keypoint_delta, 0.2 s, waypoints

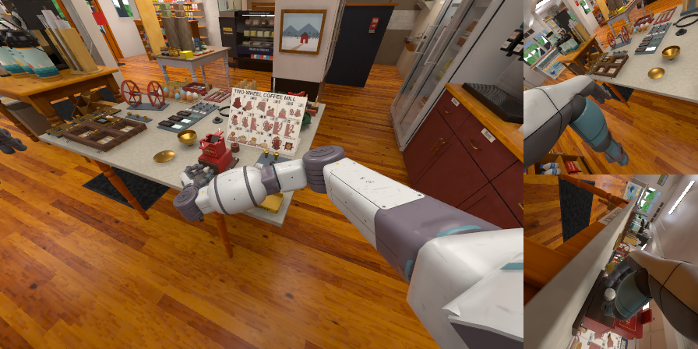R -259 543 588, 38 21 90, -92 1 39, 33, tips 21 31 153, 34 85 154, 9 85 154. L -601 258 310, -1 100 1, 53 1 -85, 119, tips 22 14 151, 34 -130 154, 9 -130 154. Base. Head -22 44. Camera 593, 0 69 72, 100 0 0

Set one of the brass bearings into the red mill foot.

R498496480503501500494502502t500499500i500501500m500502500 Lt501499501i500500500m500500500 B500500500
